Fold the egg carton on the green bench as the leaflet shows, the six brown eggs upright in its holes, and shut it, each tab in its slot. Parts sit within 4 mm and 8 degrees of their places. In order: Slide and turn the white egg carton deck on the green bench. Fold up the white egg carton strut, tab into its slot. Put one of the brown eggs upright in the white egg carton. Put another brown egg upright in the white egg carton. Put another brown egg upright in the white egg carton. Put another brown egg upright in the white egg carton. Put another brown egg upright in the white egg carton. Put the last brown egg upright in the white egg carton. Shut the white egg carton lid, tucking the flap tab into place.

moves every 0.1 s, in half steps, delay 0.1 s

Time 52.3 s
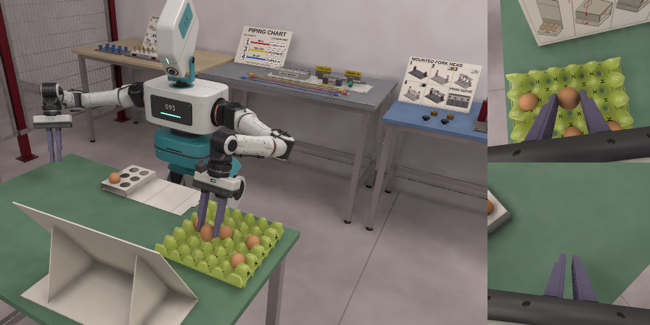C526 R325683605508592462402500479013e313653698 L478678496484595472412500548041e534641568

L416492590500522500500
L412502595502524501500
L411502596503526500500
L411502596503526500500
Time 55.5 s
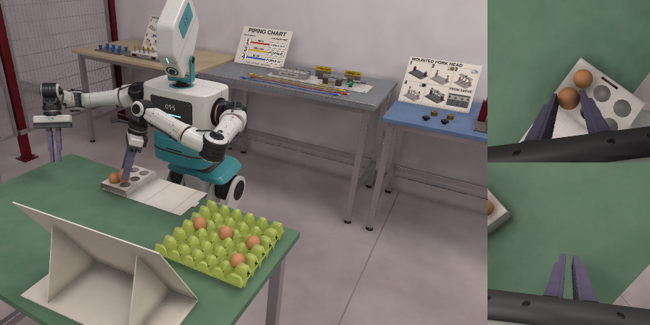C526 R325683605508592462402500479013e313653698 L395687586470595490469500595041e480641559

L502528501
L502520501500500500510
L500510500500500500508
hold
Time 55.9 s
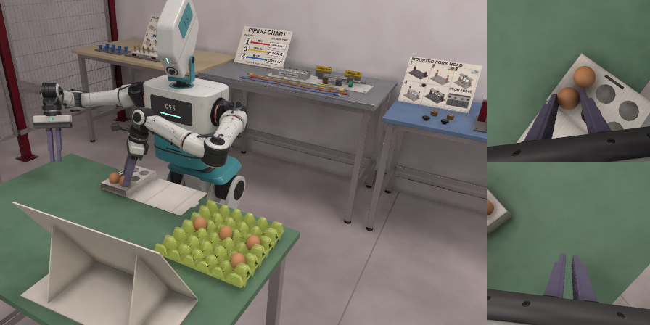C526 R325683605508592462402500479013e313653698 L395693586470595490469500595041e481645559

hold
hold
hold
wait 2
L500478500
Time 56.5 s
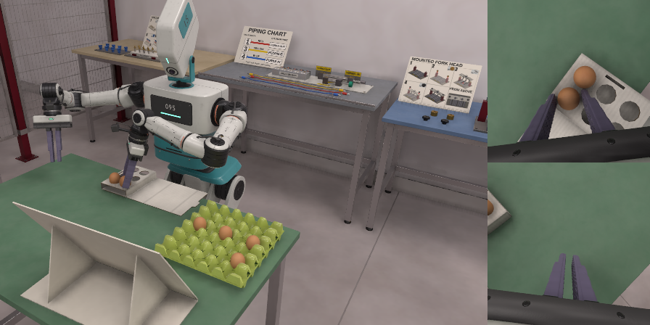C526 R325683605508592462402500479013e313653698 L395693586470595490469500595049e481645559

L501454498
L506430495501498498500
L516422484501496498500
L545446454500490500500
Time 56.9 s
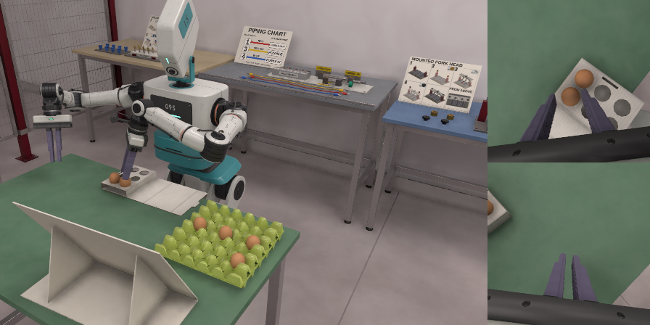C526 R325683605508592462402500479013e313653698 L396682585470595491468499595049e480640559

L575480426500484500500
L590498412500482500500
L591502410500482497500
L590502412500480497500
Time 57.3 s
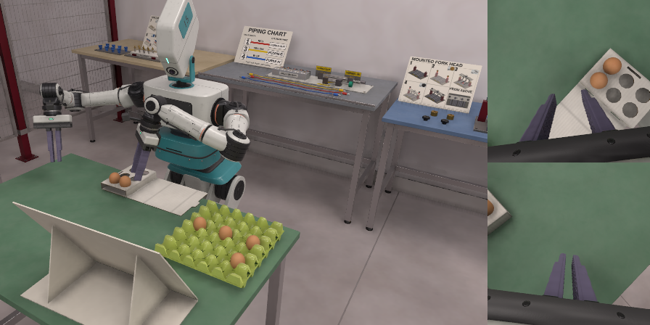C526 R325683605508592462402500479013e313653698 L412677569471595487457499590049e497638558

L590502412500480500500
L591502410500482500500
L591502410500482497500e584502523
L590500409500480497500e573498525
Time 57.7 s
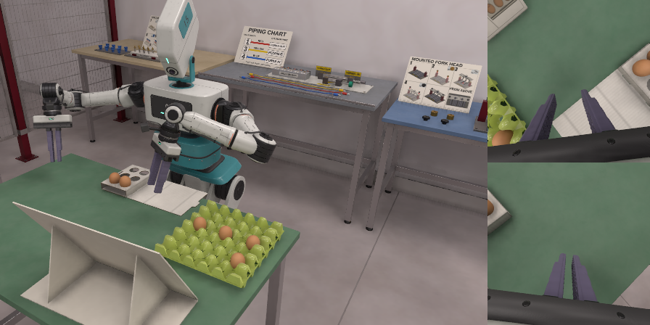C526 R325683605508592462402500479013e313653698 L432678550473595484445499584049e518641561

L590500409498480499500e565500527
L590502412498480499500e555500527
L590502412500480500503
L590502409500480500500
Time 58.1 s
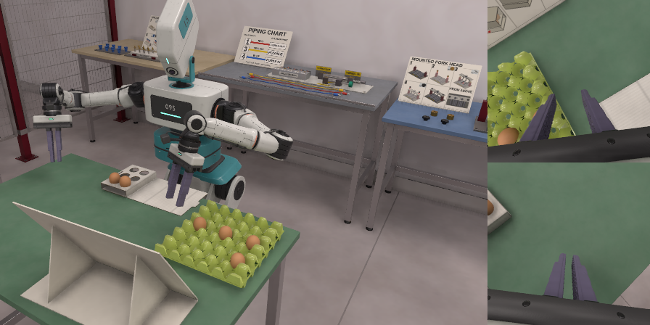C526 R325683605508592462402500479013e313653698 L452678530476595480433499574049e533641567

L591502410498480499500
L591500410500480497500
L590500412500480497500
L591502410498482499500
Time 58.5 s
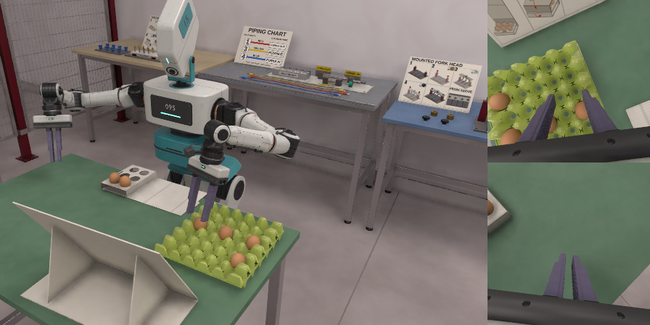C526 R325683605508592462402500479013e313653698 L473678511480595478423499564052e539641571

L591502410498482499500
L589500411498480499500
L583500415498480499500
L571500428497484498500
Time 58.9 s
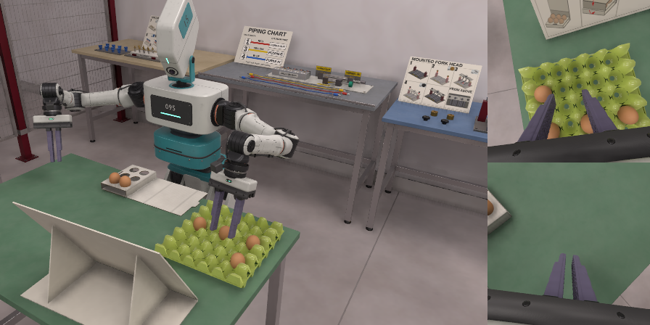C526 R325683605508592462402500479013e313653698 L493678491483595475415499552052e538640571

L554500445497488498500
L528500471
L507500490
hold
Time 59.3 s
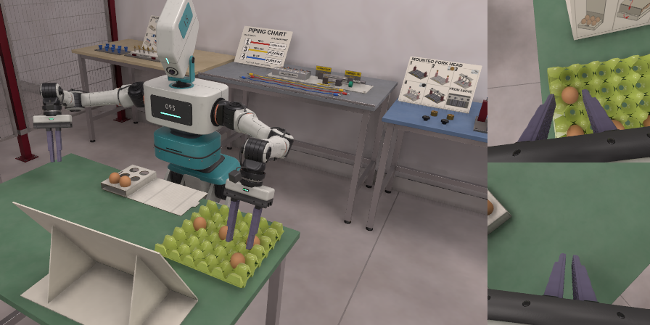C526 R325683605508592462402500479013e313653698 L503679482486595474411499546052e534639568

hold
hold
L498524499
L497548498500498500500
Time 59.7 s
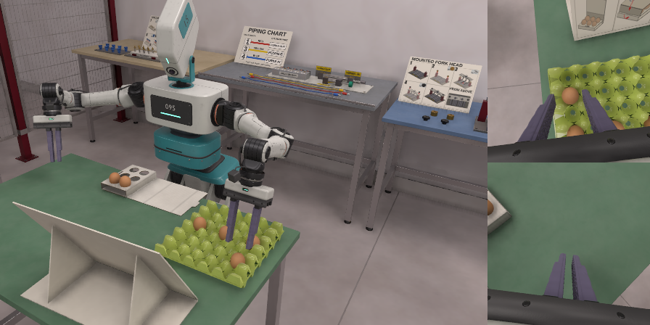C526 R325683605508592462402500479013e313653698 L503679482486595473411500546052e534639568

L497558498
L497554500
L500544500
L500532500
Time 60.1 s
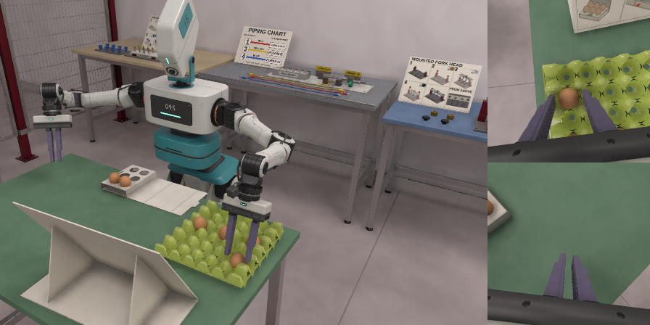C526 R325683605508592462402500479013e313653698 L502691482486595473411500545052e535643569

L500516500
hold
L500506500500500500485
hold
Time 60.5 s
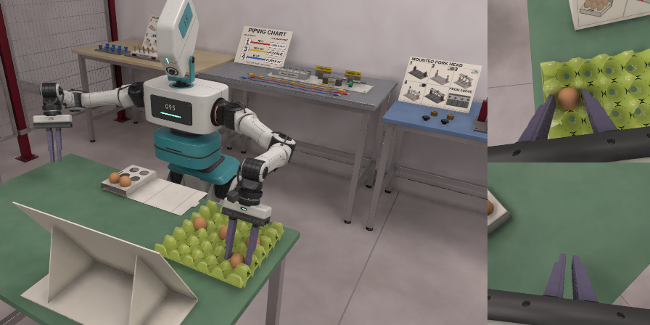C526 R325683605508592462402500479013e313653698 L502693482486595472411500545052e536644569

hold
hold
hold
hold
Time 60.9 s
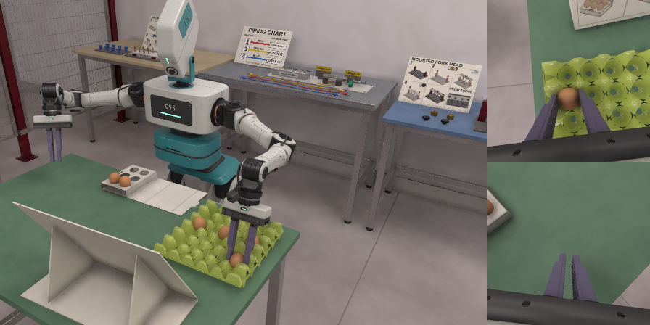C526 R325683605508592462402500479013e313653698 L502694482487595472411500545040e536644569

hold
hold
L500486500
L500464500
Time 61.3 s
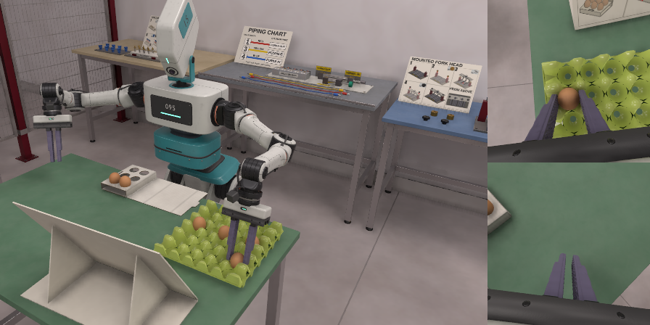C526 R325683605508592462402500479013e313653698 L502694482487595472411500545040e536644570

L497434500
L494418505500502500500
L471428531500506500500e503472502
L445450559500512500500
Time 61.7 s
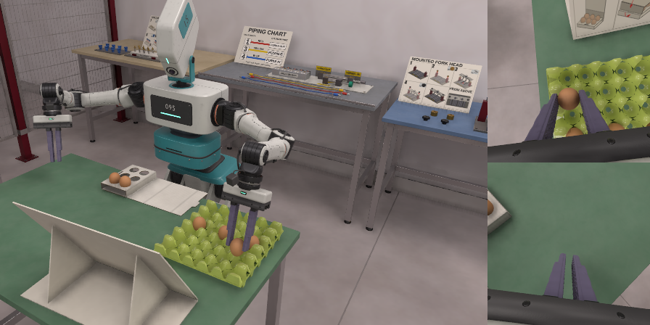C526 R325683605508592462402500479013e313653698 L501679483486595472411500546040e534640568

L428474579500516500500
L419494589502516501500
L415502594502518501500
L414500596502518501500
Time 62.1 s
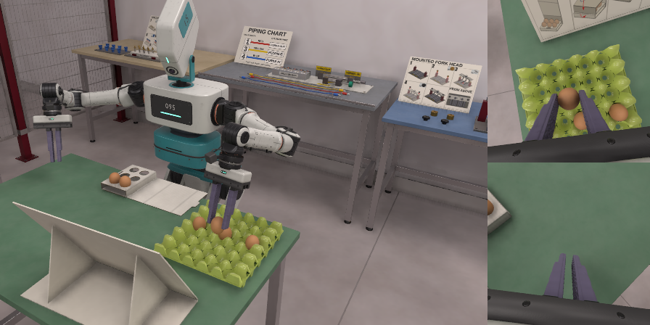C526 R325683605508592462402500479013e313653698 L485674500483595474417501556040e539639571

L414500596502518501500
L412502595503518500500
L412502595504518501500
Re499500502 L412500595503520502500e476494485
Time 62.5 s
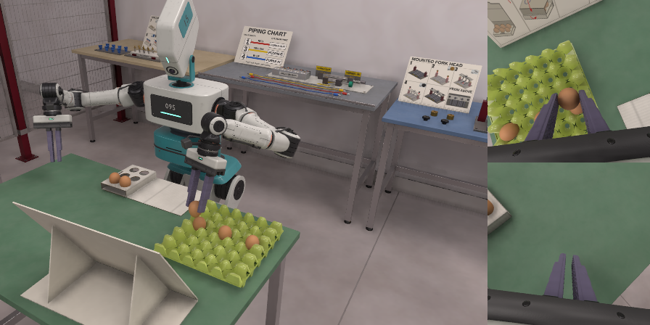C526 R325683605508592462402500479013e313653698 L466674521480595476425501566040e540640572

L414500596502520501500
L414500596502518501500
L412500595502518501500
L414500593502518501500
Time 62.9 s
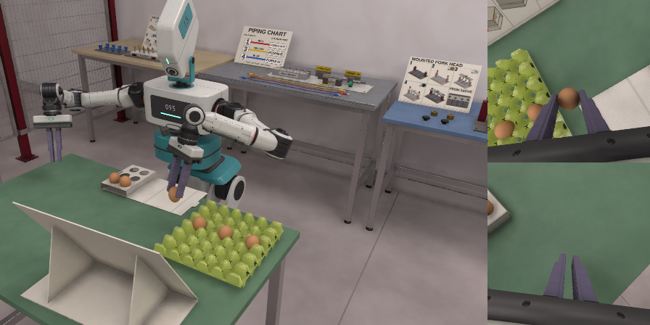C526 R325683605508592462402500479013e312653698 L447674541477595480435500576040e533639567

L415498594502518501500
L415498594502518501500
L416500593502518501500e412482479
L416500593500518500500
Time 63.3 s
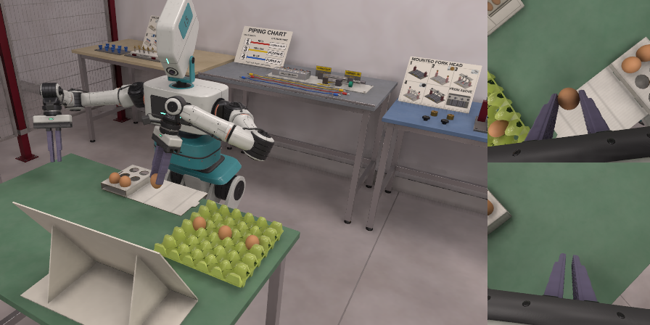C526 R325683605508592462402500479013e312652698 L428674562474595483446500584040e516638561

L415500594500518500500
L415500594502518501500
L416498593502518501500
L418500591502518501500
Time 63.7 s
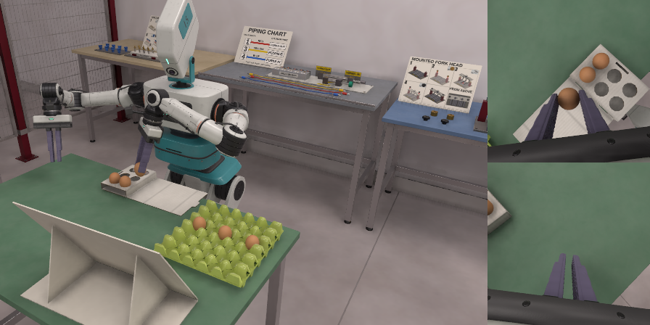C526 R325683605508592462402500479013e312653698 L409674583473595487458500591040e494634558

L420510588500516503500
L427520581500514503500
L445530559
L467536536
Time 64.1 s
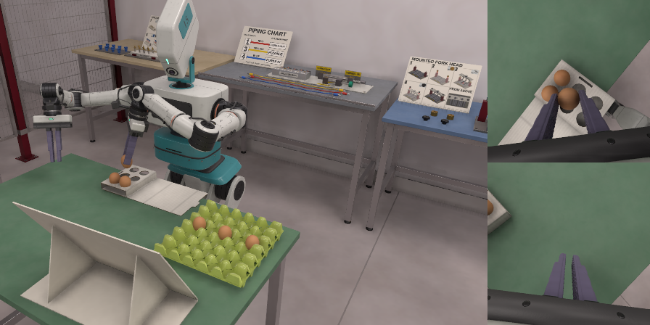C526 R325683605508592462402500479013e312653698 L393677601471595490468500595040e471632562

L486526517
hold
L500500500500502500500
hold
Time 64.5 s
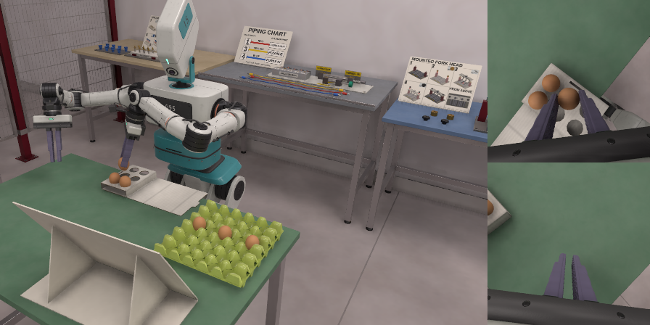C526 R325683605508592462402500479013e312653698 L390682604471595490468500595040e466634564

hold
L500518500
L500536500
L500540500
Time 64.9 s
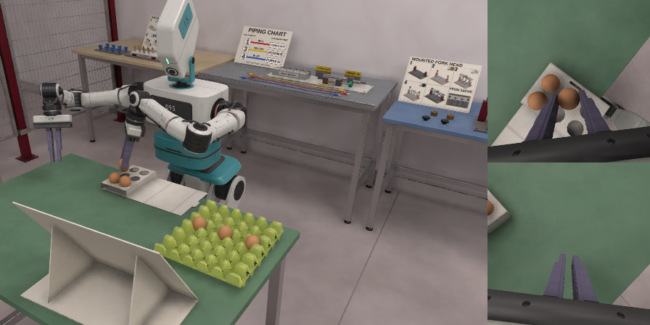C526 R325683605508592462402500479013e312653698 L390684604471595490469500595040e466635564

L500534500
L501528498
L500520500500500500509
L500510500
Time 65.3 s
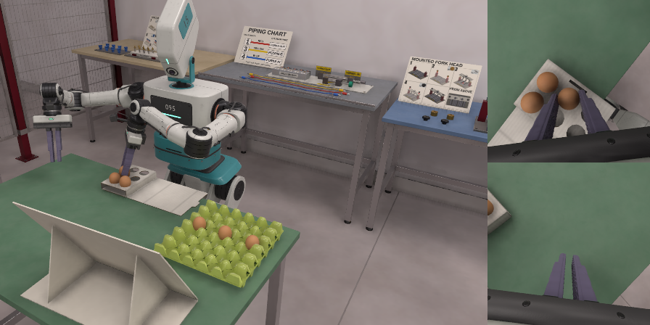C526 R325683605508592462402500479013e312653698 L390691604471595490469500595040e466639563

L500502500
L500500500
hold
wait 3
L500476500
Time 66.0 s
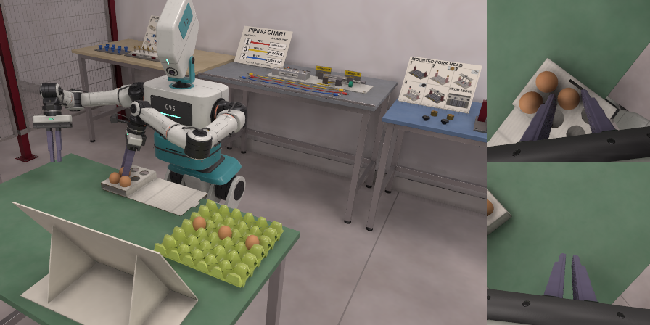C526 R325683605508592462402500479013e312653698 L390692604471595490469500595049e466640563

L501452498
L509430491500498500500
L521422478500494500500
L552448448500484500500
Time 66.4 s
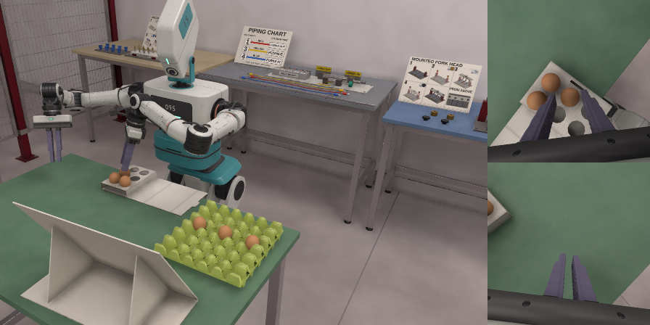C526 R325683605508592462402500479013e312653698 L390683603471595490468500595049e467635563

L580484419500478500500
L592500406501474498500
L593504404501474498500
L595504406501474498500
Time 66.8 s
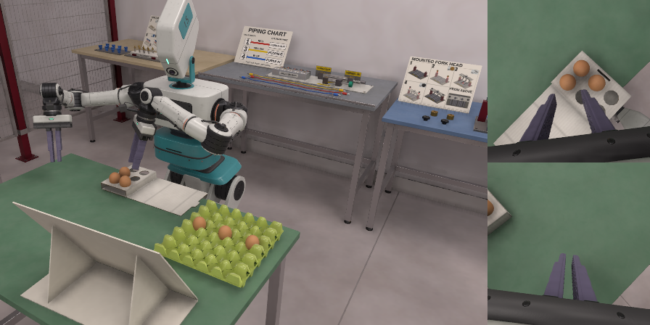C526 R325683605508592462402500479013e312653698 L406676588472595486454500589049e485634559

L596506407500474497500
L595504406500474497500
L592504406498472499503
L593504404498472499500
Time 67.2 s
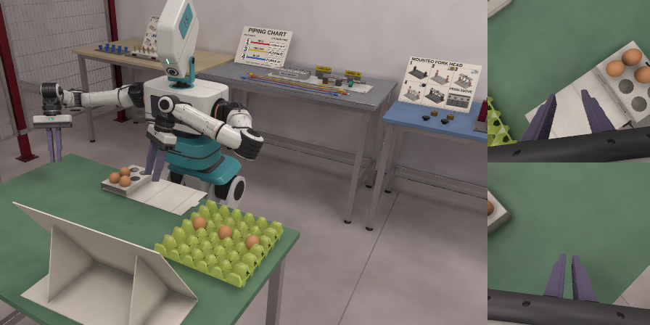C526 R325683605508592462402500479013e313653698 L427677567476595482438499578049e511637559

L595502406500474497500
L595502406501474498500
L594502407500474500500e572502537
L594504407498474499500e557498534
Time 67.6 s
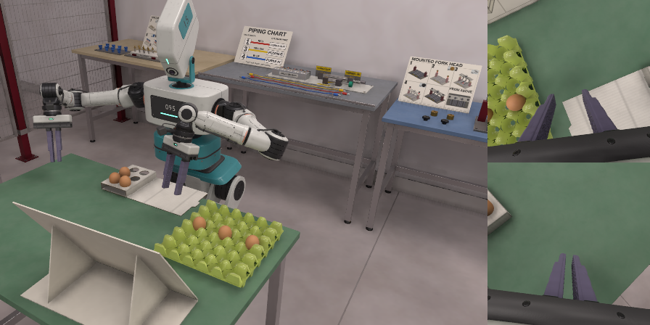C526 R325683605508592462402500479013e312653698 L447677546480595478423499564052e531640566

L590504409500474497500e543498529
L575504426500478497500
L557500445498484499500
L529500469
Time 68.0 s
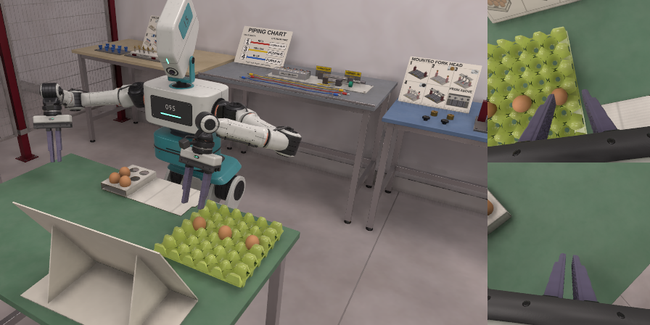C526 R325683605508592462402500479013e312653698 L467678528485596475413499549052e541640573

L507500490498496499500
hold
hold
hold
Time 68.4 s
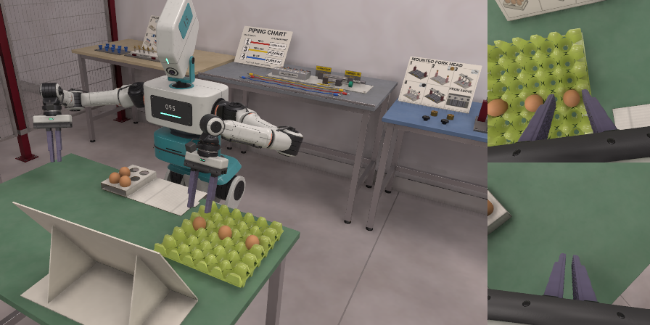C526 R325683605508592462402500479013e312653698 L471678524487596474411500545052e542640573

hold
hold
L499500502
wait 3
L499524504500502500500
L500548507
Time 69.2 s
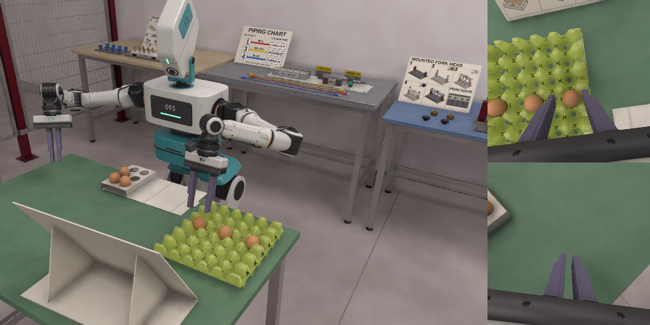C526 R325683605508592462402500479013e312653698 L470678524487596474411500545052e542640573

L503558507
L501556506
L500546503
L500534500
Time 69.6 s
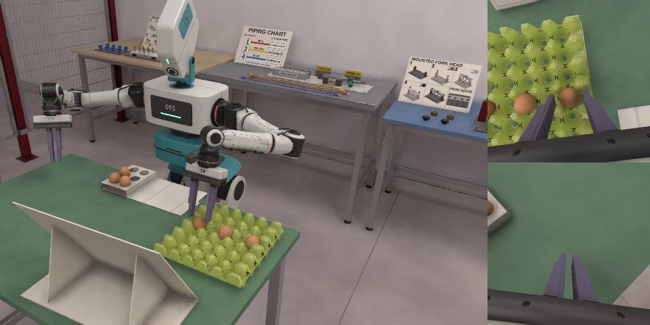C526 R325683605508592462402500479013e312653698 L470690525487596474411500546052e545643575

L500518500
hold
hold
L502506501501500498485
hold
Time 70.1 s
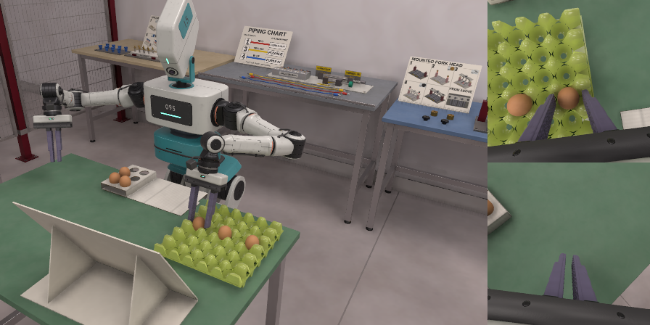C526 R325683605508592462402500479013e313653698 L470693525486595473411500546052e546644576

hold
hold
hold
hold
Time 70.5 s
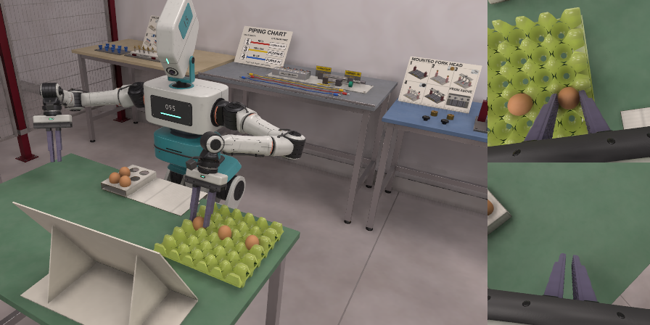C526 R325683605508592462402500479013e312653698 L470694526487596474411500546041e545644576

hold
hold
L500486500
L500464500
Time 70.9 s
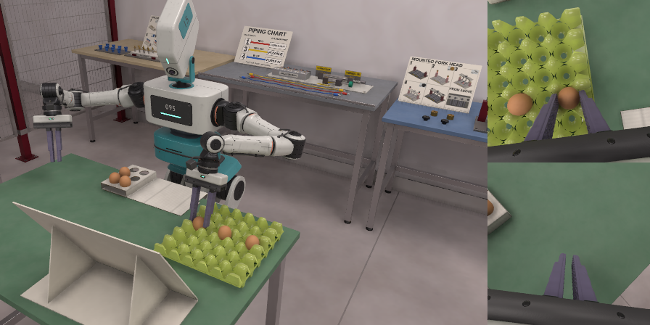C526 R325683605508592462402500479013e312653698 L470693526487596474411500546041e546644576

L498432499
L493416507500502500500
L467430533500512500500
L438454562500522500500
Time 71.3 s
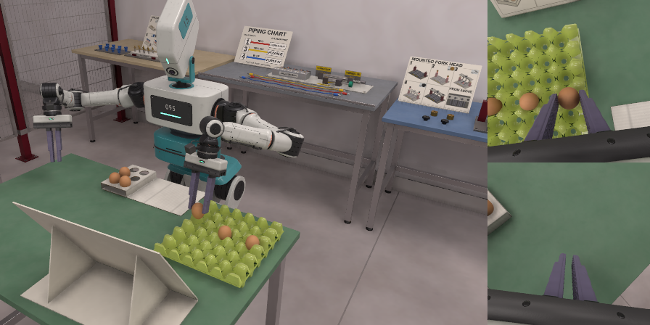C526 R325683605508592462402500479013e312653698 L469679527486596474412500547041e543641574

L421476583500526500500e461486475
L415492591500530500500e455486473
L411500594502532501500
L410500595503532500500
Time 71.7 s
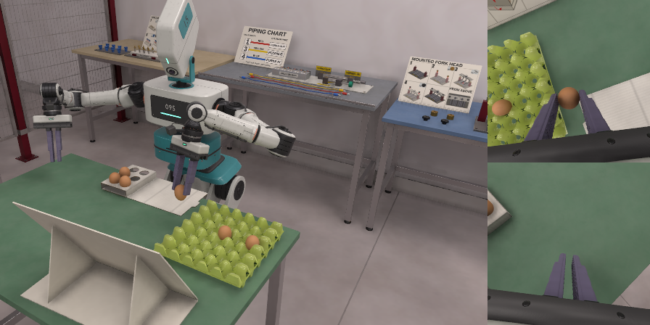C526 R325683605508592462402500479013e312652698 L451674545481595477424501565041e535638569

L410498595503530500500
L412498595502530501500
L412500595500530503500
L411500594502532501500e404486480
